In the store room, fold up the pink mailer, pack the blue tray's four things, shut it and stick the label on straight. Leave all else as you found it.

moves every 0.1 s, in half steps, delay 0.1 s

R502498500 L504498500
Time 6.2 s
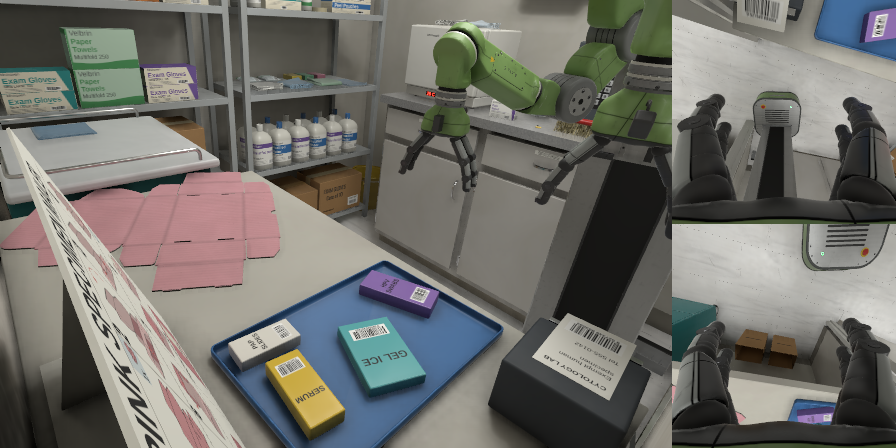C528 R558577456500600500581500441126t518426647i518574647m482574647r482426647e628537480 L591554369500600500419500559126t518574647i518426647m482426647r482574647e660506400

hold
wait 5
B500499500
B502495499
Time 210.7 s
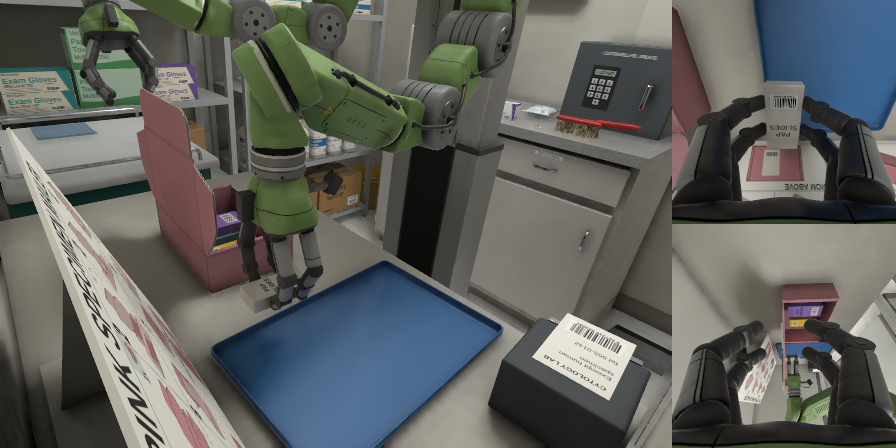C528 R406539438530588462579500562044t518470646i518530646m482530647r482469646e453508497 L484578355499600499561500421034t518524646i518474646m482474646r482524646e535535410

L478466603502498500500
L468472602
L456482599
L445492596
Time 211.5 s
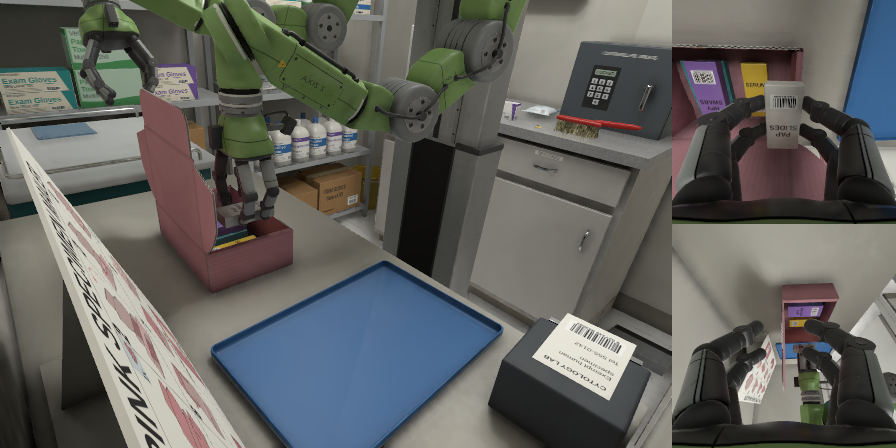C528 R406539439530588462579500562044t518470646i518530646m482530647r482469646e453508497 L465572394500600499562499422034t518524646i518474646m482474646r482524646e530537427

L470562541
L485576526
L495566511
L502544504
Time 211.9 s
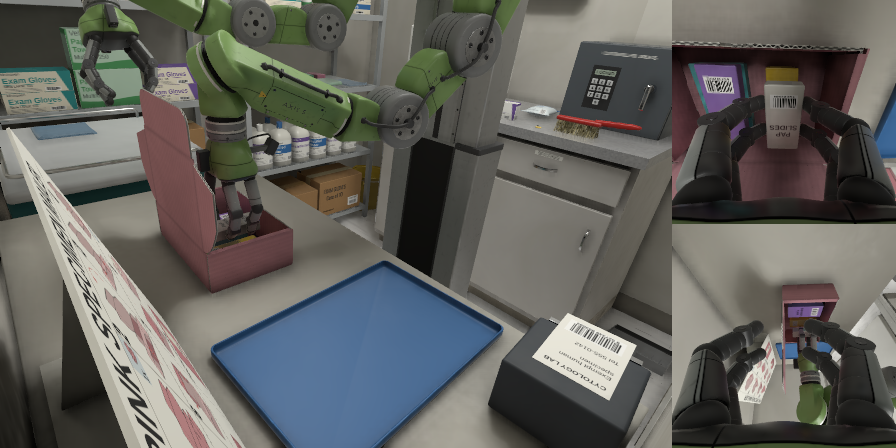C528 R406539439530588462579500562044t518470646i518530646m482530647r482469646e453508497 L459585402501600500563499422034t518524646i518474646m482474646r482524646e528541431

L504528500
L504522500t500487496i500519494m500519494r500482494
L504512500t500496499i500507499m500507499r500494499
Lt500501500i500499500m500499500r500501500
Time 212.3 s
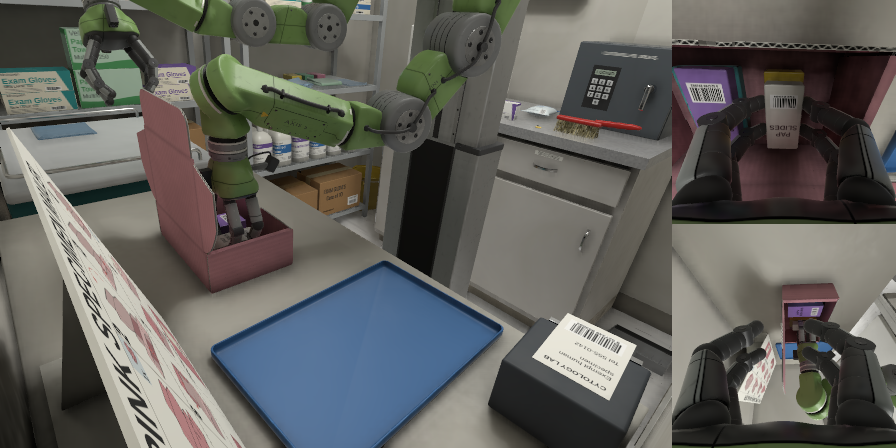C528 R406539439530588462579500562044t518470646i518530646m482530647r482469646e453508497 L459591402500600500563500422035t518525646i518474646m482474646r482524646e529543432

Lt500501500i500499500m500499500r500501500
Lt500501500i500498500m500498500r500501500
Lt500502500i500498500m500498500r500502500
L502498500t500503500i500497500m500497500r500503500
hold
Lt500502500i500499500m500499500r500502500
Lr500502500
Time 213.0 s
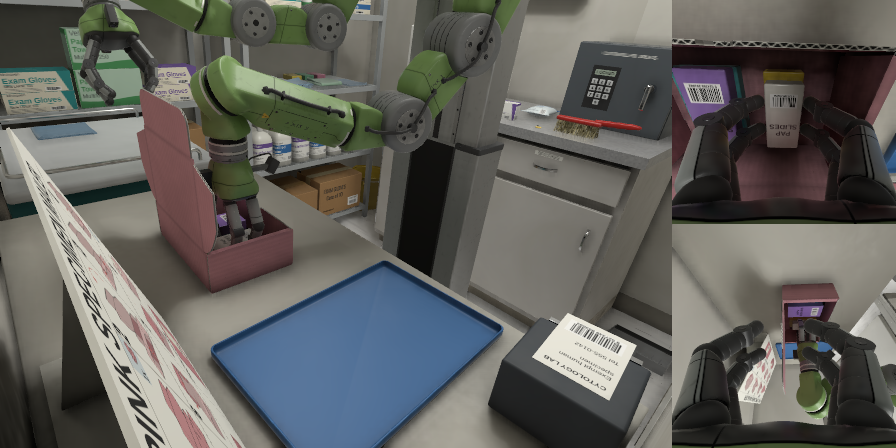C528 R406539439530588462579500562044t518470646i518530646m482530647r482469646e453508497 L459592402500600500563500422044t518529647i518469647m482469647r482529647e529543432

Lt500501500
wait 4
L504498500
hold
hold
hold
L502484500
L502466500
L502438500
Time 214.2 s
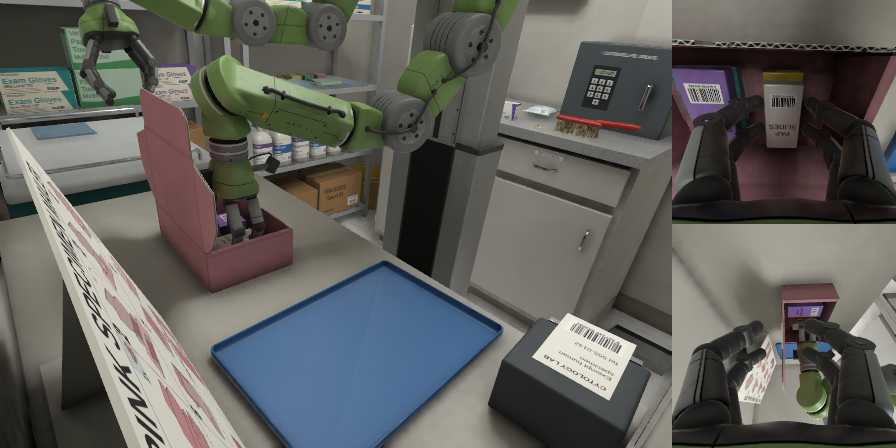C528 R406539439530588462579500562044t518470646i518530646m482530647r482469646e453508497 L459591402500600500563500422045t518530647i518469647m482469647r482530647e529543432

L504418502500502500500t500497500i500503500m500503500r500497500
L503406506498512500500i500504499m500504499r500496499
L503406510498524500500t500499500i500501500m500501500r500499500
L501406512496530502500t500498500i500503500m500503500r500497500
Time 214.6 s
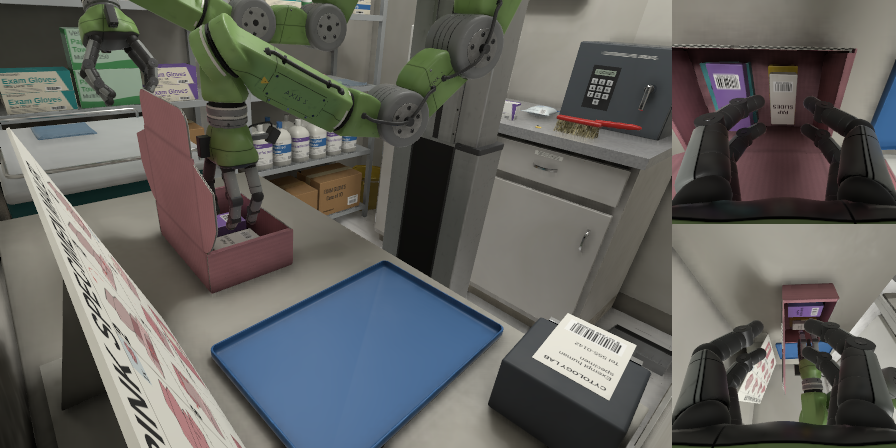C528 R406539439530587462579500562044t518470646i518530646m482530647r482469646e453508497 L459576402499600499560500420041t518528647i518471647m482471647r482529647e527540431

L503406514496534502500t500491497i500512497m500512497r500488497
L503406514496538502500t500498500i500503500m500503500r500497500
L501406512496542502500t500492498i500511497m500511497r500489497
L497412510494548503500t500504502i500495502m500495502r500505502
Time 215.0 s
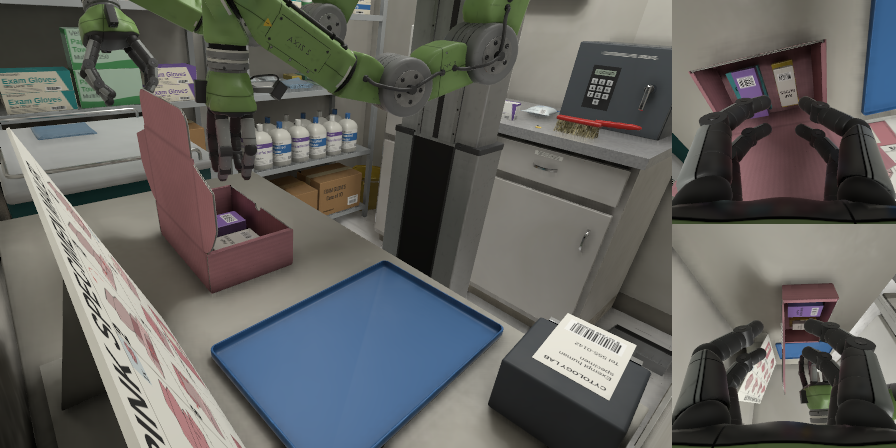C528 R406539439530587462579500562044t518470646i518530646m482530647r482469646e453508497 L459557405497600497540498408028t518522645i518479645m482479645r482521645e527526433

L493424509492554501500t500503501
L491432507490558501500i500493502r500507502
L490436505490560501500
L490438505490558501500m500499500
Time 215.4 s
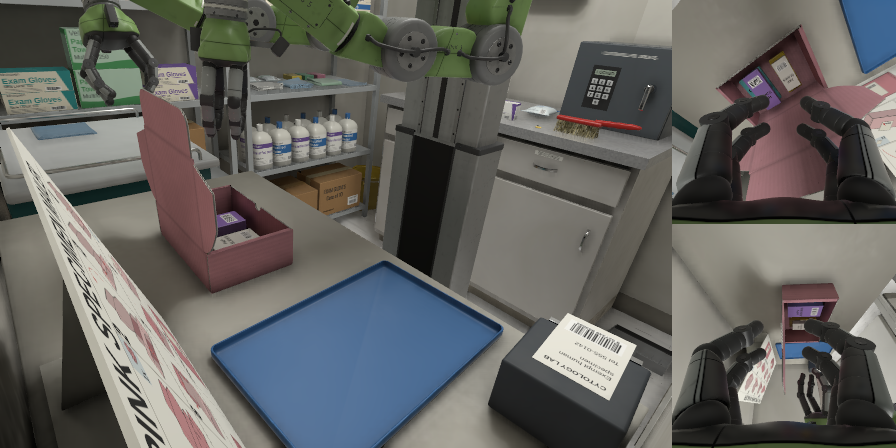C528 R406539439530587462579500562044t518470646i518530646m482530647r482469646e453508497 L457541406494600493504493400035t518525647i518475647m482475647r482525647e527512434

L492440505490556501500
L490444503490554503500
L486452501490552503500
L476460496492548501500
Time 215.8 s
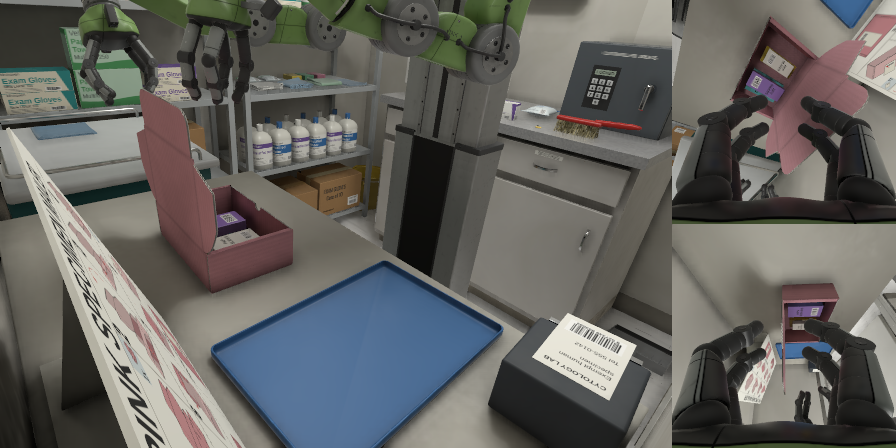C528 R406539439530587462579500562044t518470646i518530646m482530647r482469646e453508497 L455529407489599490464487408036t518526647i518474647m482474647r482526647e527503435

L463470488494544499500
L452482481496538496500
L447490477496534498500
L450492479496530498500
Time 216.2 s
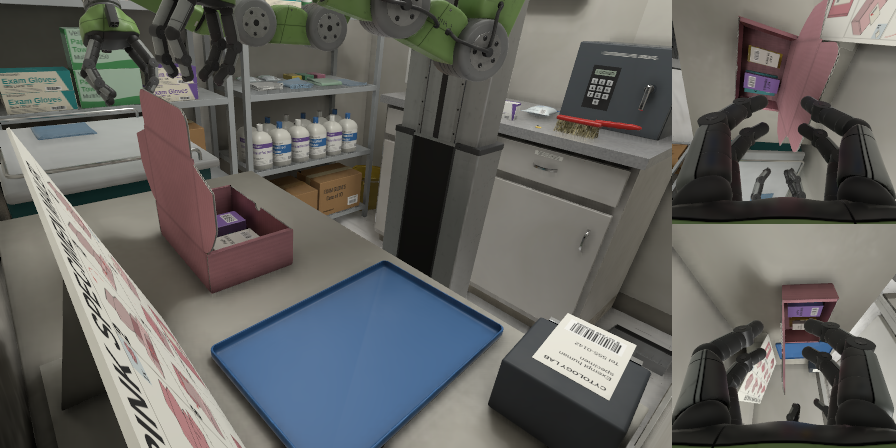C528 R406539439530588462579500562044t518470646i518530646m482530647r482469646e453508497 L447523405487599489436484425036t518526647i518474647m482474647r482526647e521496433

L456494480496524500500
L471494487496516500500
L489496493498508502500
hold
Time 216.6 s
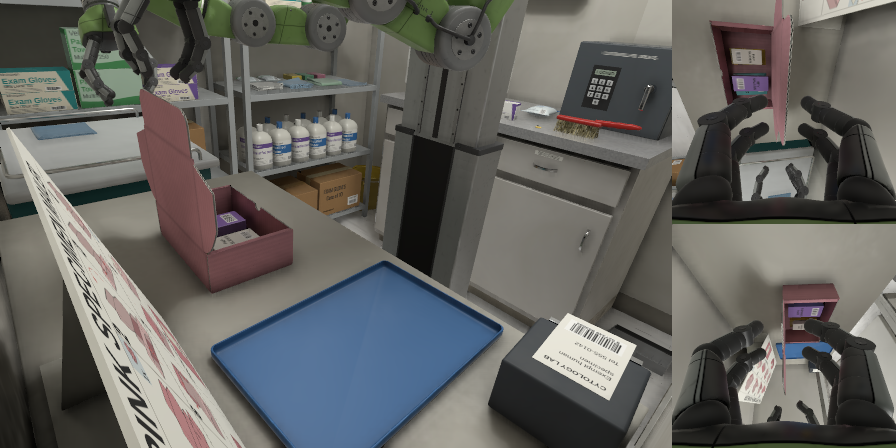C528 R406539439530588462579500562044t518470646i518530646m482530647r482469646e453508497 L437522401487599489424483437036t518526647i518474647m482474647r482526647e513492430

hold
L504500500
L500512498t500499500i500501500m500501500r500499500
Re496502498 L496532496500502500500e502502500
